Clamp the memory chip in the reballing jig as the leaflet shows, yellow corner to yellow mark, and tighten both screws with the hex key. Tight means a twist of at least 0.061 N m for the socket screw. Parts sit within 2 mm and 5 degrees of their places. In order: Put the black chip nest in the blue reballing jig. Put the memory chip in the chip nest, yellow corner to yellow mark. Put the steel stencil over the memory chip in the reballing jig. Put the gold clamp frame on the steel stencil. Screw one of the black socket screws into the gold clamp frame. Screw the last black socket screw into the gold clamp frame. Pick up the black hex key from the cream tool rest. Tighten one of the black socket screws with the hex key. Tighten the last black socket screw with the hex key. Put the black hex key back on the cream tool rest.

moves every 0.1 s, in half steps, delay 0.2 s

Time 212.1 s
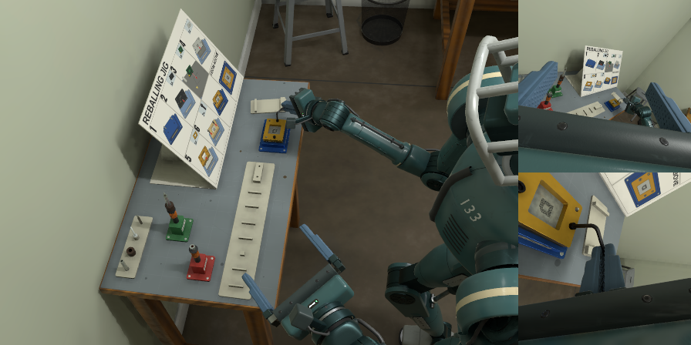C557 R493794502444550567467413537003e588790436 L487698340447508584579470553110e533767281

R508502491494526501500
R507502493496524502500e473496469
R506502492496518502500e482498480
R505502493496512502500
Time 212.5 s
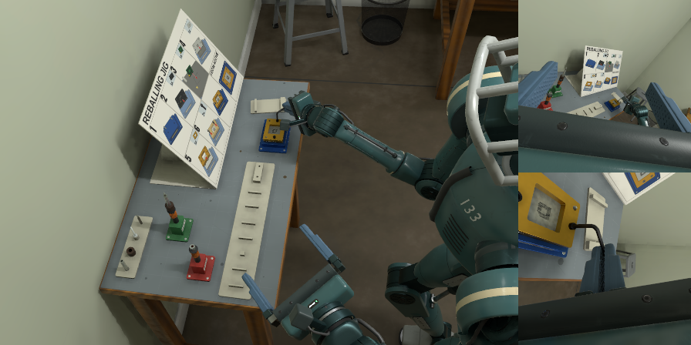C557 R494793502454550573472413541003e584790431 L487698340447508584579470553110e533767281

hold
hold
R499502502496488502500
R497502505496478502500
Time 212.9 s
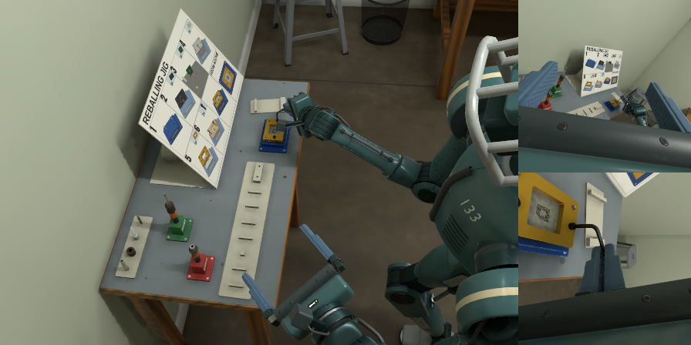C557 R494793501458550576474413542003e581790429 L487698340447508584579470553110e533767281

R498492503499482502500
R497482501500492500500
R494476498498488496500
R490478493493476493500
